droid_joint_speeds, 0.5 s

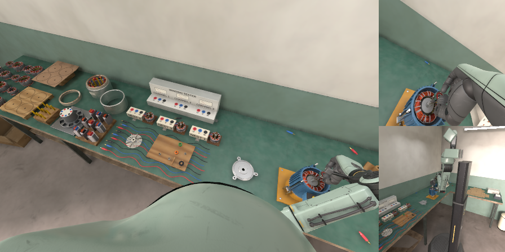R joints 54 25 96 23 -90 -30, 518 -432 233, 2 1 -100, 96 -28 2, 1, tips 23 41 127, 25 69 129, 8 52 88, -13 49 79. Torso joints 753. Base. Head 19 54. Camera 99 24 923, 55 19 -81, 33 -94 0

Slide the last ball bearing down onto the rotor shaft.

[-0.01, -0.03, -0.11, -0.02, 0.12, -0.05, 0.96, -0.001, 0.005, 0.001, 0.000, 0.000, 0.000, 0.000, 0.000, 0.002, 0.000, 0.000, 0.000, 0.000, 0.000, 0.000, 0.000, 0.00, 0.00]
